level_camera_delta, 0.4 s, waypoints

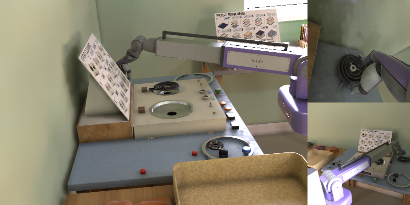R -210 600 1769, -6 100 4, -79 -7 60, 33, tips 15 11 122, 15 83 123, 6 36 87, -8 31 78, -18 32 70. Base. Camera 662, -3 39 92, 100 8 0

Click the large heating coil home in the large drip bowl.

R501542499500500500501t500500500i500500500m500499500r500500499l500500500 B500500500
